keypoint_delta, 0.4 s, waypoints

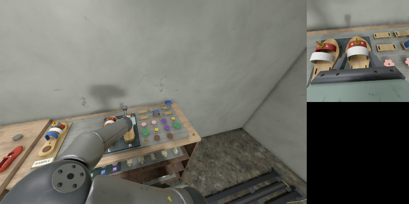R -185 545 504, -19 64 74, 97 -1 25, 67. Base. Camera 624, 0 60 80, 100 0 0

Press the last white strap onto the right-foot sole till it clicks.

R500508501515499504483500496 B500500500
